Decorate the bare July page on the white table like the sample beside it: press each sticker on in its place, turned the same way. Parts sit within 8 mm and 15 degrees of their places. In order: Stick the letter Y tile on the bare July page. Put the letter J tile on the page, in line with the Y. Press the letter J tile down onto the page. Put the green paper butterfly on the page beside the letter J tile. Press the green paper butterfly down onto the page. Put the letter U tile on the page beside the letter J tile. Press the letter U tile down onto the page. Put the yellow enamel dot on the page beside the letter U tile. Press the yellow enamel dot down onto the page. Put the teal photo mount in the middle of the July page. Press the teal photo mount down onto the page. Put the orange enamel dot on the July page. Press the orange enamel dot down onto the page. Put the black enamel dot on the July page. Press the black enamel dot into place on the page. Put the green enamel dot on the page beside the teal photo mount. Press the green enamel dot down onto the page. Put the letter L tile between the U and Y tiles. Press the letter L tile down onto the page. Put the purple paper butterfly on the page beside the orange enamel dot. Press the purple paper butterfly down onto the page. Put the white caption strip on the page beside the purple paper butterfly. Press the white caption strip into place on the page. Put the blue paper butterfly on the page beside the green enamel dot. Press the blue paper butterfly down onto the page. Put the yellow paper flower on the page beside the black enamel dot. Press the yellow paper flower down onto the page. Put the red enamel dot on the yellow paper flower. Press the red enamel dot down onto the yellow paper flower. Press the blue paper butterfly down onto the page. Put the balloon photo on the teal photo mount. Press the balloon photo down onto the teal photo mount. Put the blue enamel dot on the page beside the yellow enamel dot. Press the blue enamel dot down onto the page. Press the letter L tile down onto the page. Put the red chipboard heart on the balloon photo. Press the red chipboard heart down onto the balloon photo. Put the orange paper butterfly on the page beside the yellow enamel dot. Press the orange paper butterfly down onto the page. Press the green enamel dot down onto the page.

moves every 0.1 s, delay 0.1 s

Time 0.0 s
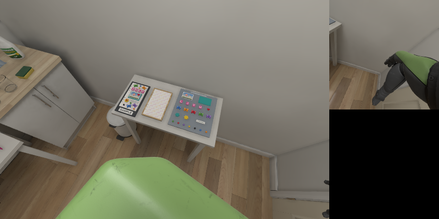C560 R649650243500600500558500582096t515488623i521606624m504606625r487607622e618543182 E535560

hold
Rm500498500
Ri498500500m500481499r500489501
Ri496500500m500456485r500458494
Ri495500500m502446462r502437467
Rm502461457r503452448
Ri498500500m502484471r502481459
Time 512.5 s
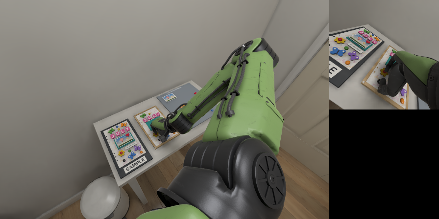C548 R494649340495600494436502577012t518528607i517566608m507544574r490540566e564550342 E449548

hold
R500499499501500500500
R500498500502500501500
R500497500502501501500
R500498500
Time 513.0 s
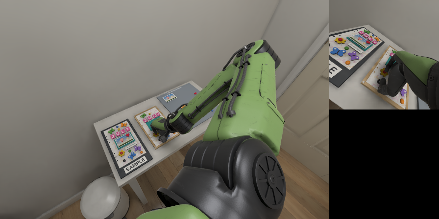C548 R494649340494600495436500577012t518528607i517566608m507544574r490540566e566551341 E449548

R495499505499499500500
R490500510498497499500
R492503508497497498500
R497505503497499498500
R501504499498500499500
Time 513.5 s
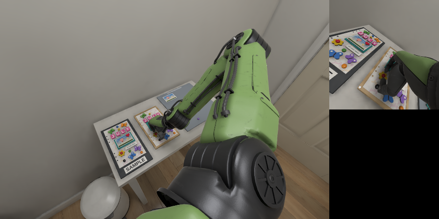C548 R492649342496600491434504575012t518528607i517566608m507544574r490540566e558546344 E449548

R502503498499500499500
R501501499500499500500
R500500499500499501500
hold
R501500499
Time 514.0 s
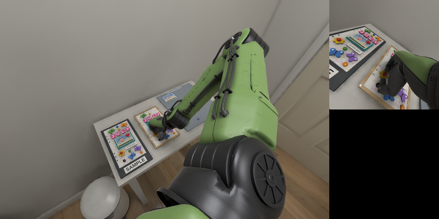C548 R492650342496599490433505574012t518528607i517566608m507544574r490540566e557546345 E449548

hold
hold
hold
hold
R500500499
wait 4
R501500500
hold
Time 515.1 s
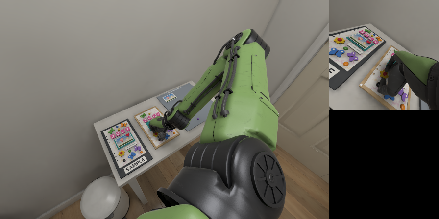C548 R492650341496599490433505574012t518528607i517566608m507544574r490540566e558546345 E449548

hold
R499500500
R499500501
R499500501
hold
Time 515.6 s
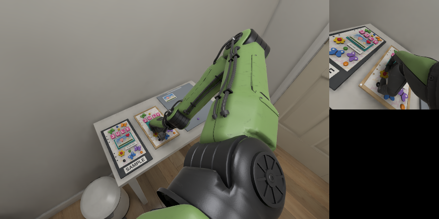C548 R492650342496599490433505574012t518528607i517566608m507544574r490540566e557546345 E449548

R500500499
R501500498
hold
hold
hold
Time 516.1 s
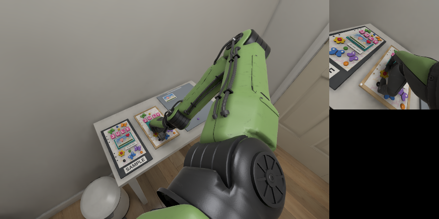C548 R492650341496599490433505574012t518528607i517567608m507544574r490540566e558546345 E449548

R499500501
R498499502
R498497502501501500500
R499496501502501501500
R500495499503501502500
R501495499503502503500
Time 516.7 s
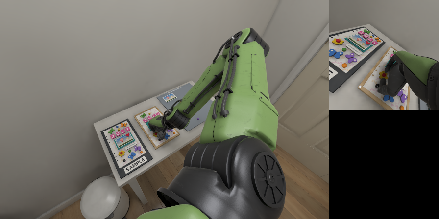C548 R492649342496600491434504575012t518528607i517566608m507544574r490540566e558546345 E449548

R500494500503503501500
R500494500503502499500
R499496499502501499500
hold
hold
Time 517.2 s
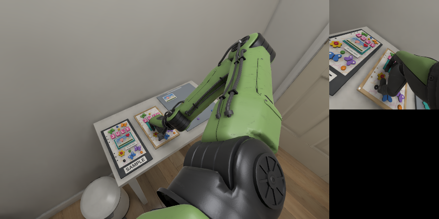C548 R492646342494600496436499577012t518528607i517566608m507544574r490540566e562548343 E449548

hold
hold
R500495500e502497499
R500487500e502489499
R500479500e501481500
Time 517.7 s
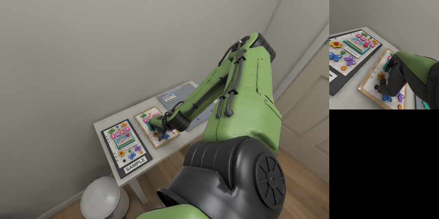C548 R492646342494600496437499577012t518528607i517566608m507544574r490540566e562548343 E449548

R500474500e500478500
R500472500e500477500
R501473500e501478500
R501476501e501479500
R502482501e501480500
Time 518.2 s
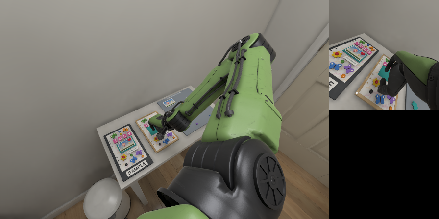C548 R492645342494600498437498577012t518528607i517566608m507544574r490540566e562546343 E449548

R501490501
R500497500500500500500
hold
hold
hold
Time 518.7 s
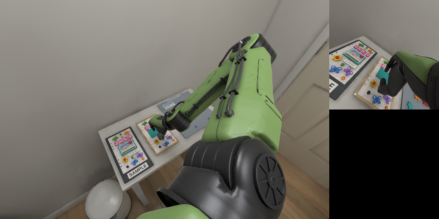C548 R492646342494600497437499577012t518528607i517566608m507544574r490540566e562548343 E449548

R501499497501498499500
R503499495503496498500
R507504492503493497500
R511512490502489497500
R514520488500486498500
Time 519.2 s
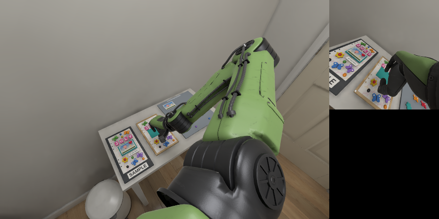C548 R494647340497600500432498573012t518528607i517566608m507544574r490540566e566551341 E449548

R515525488499485499500
R516529488499484500500
R517530489499484502500
R516527491498487504500
R514522493498491504500
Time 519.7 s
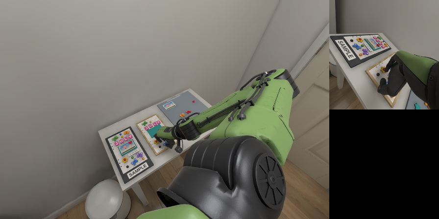C548 R503662333497600498413498549012t518528607i517566608m507544574r490540566e584569325 E449548

R510515496499495503500
R505508499499497503500
R502503500
hold
hold
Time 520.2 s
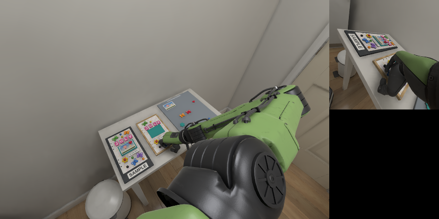C548 R506668332492600495410495543012t518528607i517566608m507544574r490540566e587573320 E449548

R501504500501501502500
R501507500502501504500
R500506500502501504500
R500503500501501502500
R500502502500501501500
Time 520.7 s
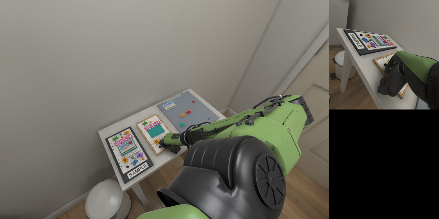C548 R507670332488599498411490543012t518528607i517566608m507544574r490540566e590578315 E449548

R499501503
hold
hold
R500500500
hold
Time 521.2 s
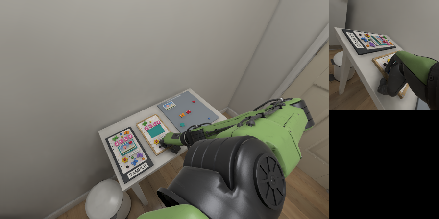C548 R507671333486599498411489544012t518528607i517566608m507544574r490540566e590578314 E449548

hold
hold
R500500500
hold
hold
R500500501
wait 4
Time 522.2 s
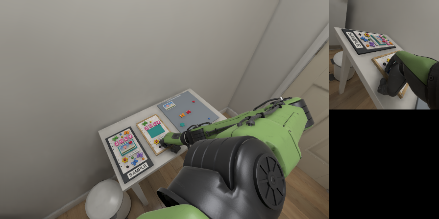C548 R507671333487599498411489544012t518528607i517566608m507544574r490540566e590578314 E449548

hold
R500500501
hold
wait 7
R500499501
hold
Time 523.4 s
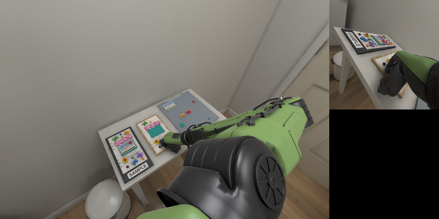C548 R507671334487599498411489544012t518528607i517566608m507544574r490540566e590578314 E449548

R500500500
hold
hold
hold
R500500501
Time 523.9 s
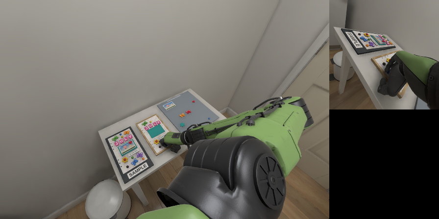C548 R507671334487599498411489544012t518528607i517566608m507544574r490540566e590578315 E449548

hold
hold
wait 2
R499500498
R499499497
R500496498499499497500
